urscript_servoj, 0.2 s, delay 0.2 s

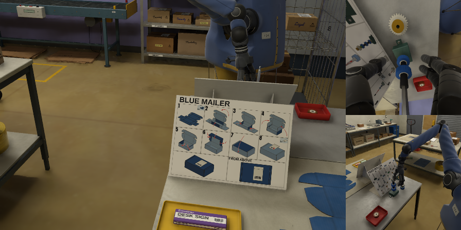R joints 18 124 -24 135 -49 19 17, 472 -538 902, 21 14 -97, -42 91 4, 87, tips 0 -56 177, 15 54 178, -15 54 178. Torso joints 500. Base. Camera 1491 -1712 1529, -72 52 -47, 57 82 2
servoj([0.3130, 2.1646, -0.4200, 2.3482, -0.8547, 0.3291, 0.3006])
rq_move(109)
set_thumb([0.000, -0.056, 0.177])
set_index([0.015, 0.054, 0.178])
set_middle([-0.015, 0.054, 0.178])
set_torso([0.500])
set_base([0.000, 0.000, 0.0000])

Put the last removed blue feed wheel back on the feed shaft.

servoj([0.1820, 2.2414, -0.4023, 2.3394, -0.9664, 0.3480, 0.2533])
rq_move(106)
set_thumb([0.000, -0.057, 0.177])
set_index([0.015, 0.055, 0.178])
set_middle([-0.015, 0.055, 0.178])
set_base([0.000, 0.000, -0.0005])
